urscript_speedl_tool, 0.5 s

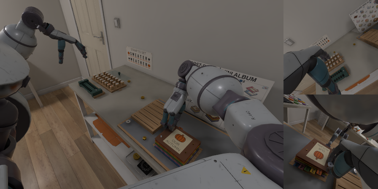R 130 480 466, -2 100 -2, -74 -3 -67, 17, tips 21 40 153, 34 77 154, 9 77 154. L -423 270 823, 0 100 0, -76 0 -65, 119, tips 21 14 152, 30 -130 154, 6 -130 154. Base. Camera 1353, -2 55 83, 100 3 0

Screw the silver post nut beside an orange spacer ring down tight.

speedl(in_tool([0.002, 0.000, 0.001, 0.02, -0.02, 0.82]), a=5) # right
rq_move(253) # right
set_thumb([0.000, 0.002, 0.001]) # right
set_index([0.000, -0.004, 0.000]) # right
set_middle([-0.001, -0.002, 0.000]) # right
speedl(in_tool([0.000, 0.000, 0.000, 0.00, 0.00, 0.00]), a=5) # left
rq_move(0) # left
set_thumb([0.000, 0.000, 0.000]) # left
set_index([0.000, 0.000, 0.000]) # left
set_middle([0.000, 0.000, 0.000]) # left
set_base([0.000, 0.000, 0.000])
